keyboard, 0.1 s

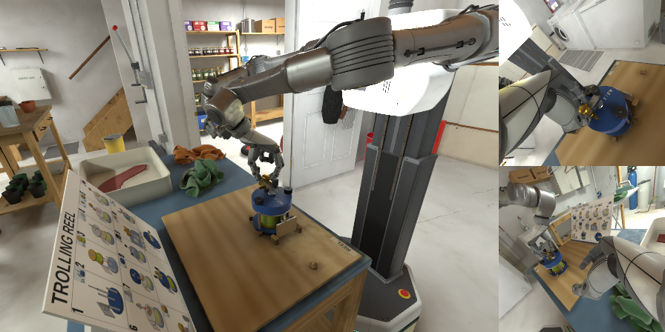R -100 287 910, 68 57 -45, -55 0 -83, 21, tips 14 25 134, 17 77 135, 7 47 80, -11 44 71. L 33 332 627, 0 100 -1, -100 0 -8, 23, tips 15 -31 134, 25 -70 135, 7 -70 135, -10 -44 66. Base. Camera 498, -2 43 90, 100 4 0

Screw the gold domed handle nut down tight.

R> x1 L> q11 z4
